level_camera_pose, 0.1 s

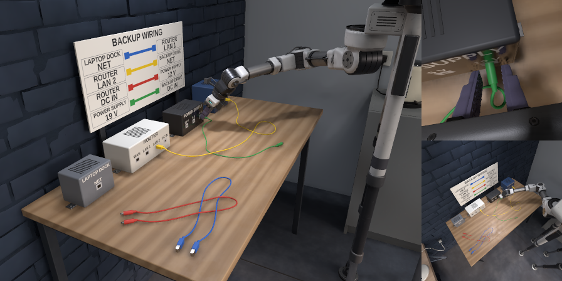R -34 547 1416, -51 82 25, 45 1 89, 26. Base. Camera 597, 0 43 90, 100 1 0
R491637604449582525545501589026 B500500500

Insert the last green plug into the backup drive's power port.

R492636604450583525545500589026
